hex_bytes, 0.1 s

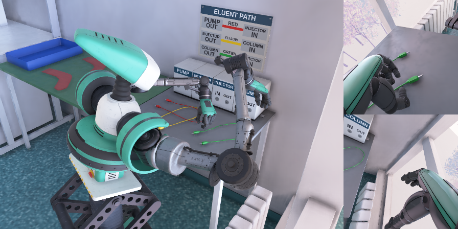R 284 546 945, 0 100 0, 84 0 55, 96, tips 15 -12 123, 21 106 124, 4 106 125, -13 107 122, -28 104 102. L 156 845 1268, -23 97 -10, -38 1 93, 14, tips 17 -26 107, 17 -67 108, 6 -43 74, -10 -40 66, -22 -39 60. Base. Camera 1677, 1 52 85, 100 -2 0

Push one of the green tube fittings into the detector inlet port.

8008008008008008000008008008008008008008008008008008008008008008008157F582A800800800DA5800800800800800800800800800800800800800800800800800800
